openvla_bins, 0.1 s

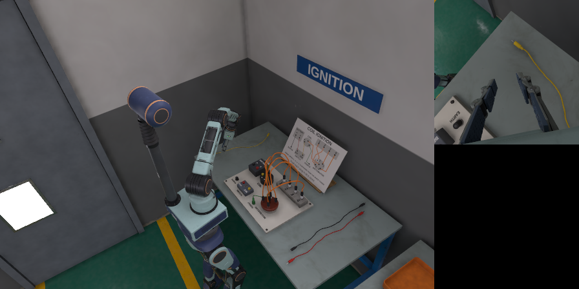R 46 26 2118, -23 72 65, 9 -65 75, 47. Base. Camera 1518, -14 -75 -65

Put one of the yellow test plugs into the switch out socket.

113 127 143 130 115 142 87 128 128 128
